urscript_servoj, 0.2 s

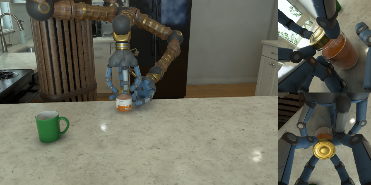R joints -78 85 97 129 99 88 166, 506 -111 108, 1 0 -100, 79 -61 0, 53, tips 0 -38 178, 36 1 178, 0 34 178, -36 1 178. L joints 53 66 -124 116 -136 -4 -81, 542 -96 50, 22 -95 -23, -97 -23 0, 119, tips 0 107 179, -26 0 113, 0 -32 179, 16 0 147. Torso joints 395. Camera 1245 -858 468, -61 71 -34, 76 65 0
servoj([-1.3596, 1.4800, 1.6920, 2.2581, 1.7265, 1.5305, 2.8915]) # right
rq_move(186) # right
set_thumb([0.000, -0.038, 0.178]) # right
set_index([0.036, 0.001, 0.178]) # right
set_middle([0.000, 0.034, 0.178]) # right
set_ring([-0.036, 0.001, 0.178]) # right
servoj([0.9180, 1.1596, -2.1636, 2.0214, -2.3776, -0.0629, -1.4209]) # left
rq_move(99) # left
set_thumb([0.000, 0.107, 0.179]) # left
set_index([-0.026, 0.000, 0.113]) # left
set_middle([0.000, -0.032, 0.179]) # left
set_ring([0.016, 0.000, 0.147]) # left
set_torso([0.395])

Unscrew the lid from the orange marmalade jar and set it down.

servoj([-1.3598, 1.4812, 1.6897, 2.2590, 1.7243, 1.5316, 2.8911]) # right
rq_move(205) # right
set_thumb([0.000, -0.006, 0.161]) # right
set_index([-0.008, 0.000, 0.150]) # right
set_middle([0.000, -0.008, 0.151]) # right
set_ring([0.009, 0.000, 0.150]) # right
rq_move(147) # left
set_thumb([0.000, 0.071, 0.185]) # left
set_middle([0.000, -0.024, 0.180]) # left
set_ring([0.021, 0.000, 0.142]) # left
